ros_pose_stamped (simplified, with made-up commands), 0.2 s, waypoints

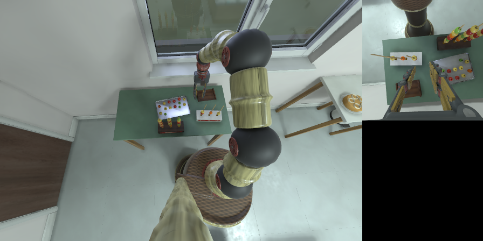R 546 167 289, -26 -6 -96, -20 98 -1, 42. Base. Camera 34 204 1083, 35 6 -93, 18 -98 0
pose: {position: {x: 0.5462, y: 0.1668, z: 0.2895}, orientation: {x: 0.098, y: -0.986, z: 0.018, w: 0.134}}
gripper: {position: 0.0423}
base: {forward: 0.0000, left: 0.0000, turn_left: 0.000}

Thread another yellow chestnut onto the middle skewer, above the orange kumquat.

pose: {position: {x: 0.5676, y: 0.2086, z: 0.2634}, orientation: {x: 0.175, y: -0.975, z: 0.024, w: 0.134}}
base: {forward: -0.0001, left: 0.0000, turn_left: 0.000}
